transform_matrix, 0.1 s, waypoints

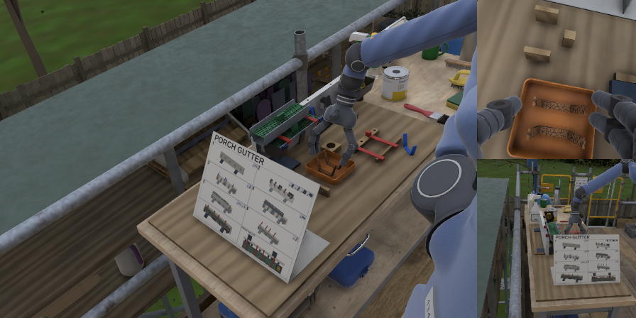R 270 -832 101, 30 34 -89, 83 -56 7, 89, tips 0 -57 177, 15 55 178, -15 55 178. Base. Camera 348 389 1050, 15 -78 -61, -99 -9 -13
matrix: 0.472 0.829 0.300 0.270 0.758 -0.555 0.342 -0.832 0.450 0.066 -0.891 0.101; gripper: 0.089; thumb: 0.000 -0.057 0.177; index: 0.015 0.055 0.178; middle: -0.015 0.055 0.178
base: 0.000 0.000 0.000

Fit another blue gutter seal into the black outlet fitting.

matrix: 0.565 0.752 0.340 0.212 0.692 -0.656 0.302 -0.858 0.450 0.065 -0.891 0.111; gripper: 0.090; thumb: 0.000 -0.056 0.177
